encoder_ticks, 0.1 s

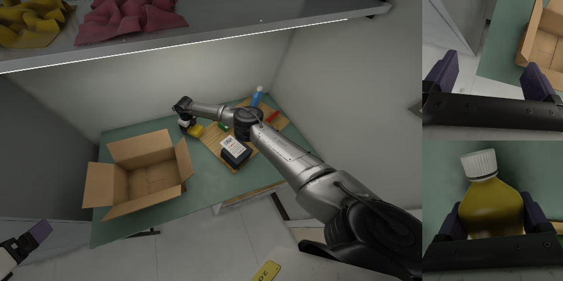R joints 70 21 -85 43 -101 75 1, 681 -249 39, 0 0 -100, 36 -93 0, 74. L joints 71 78 -71 130 -122 61 46, 482 338 283, 65 -14 -74, -21 -98 0, 94. Torso joints 384. Base. Camera 214 -42 698, 41 -33 -85, -62 -78 0
2848,2289,1077,2536,900,2899,2063,74,2856,2941,1241,3531,665,2745,2574,94,384,0,0,2048

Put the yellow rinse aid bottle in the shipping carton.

2878,2318,1081,2598,905,2938,2093,60,2856,2941,1241,3531,665,2745,2574,94,384,0,0,2048
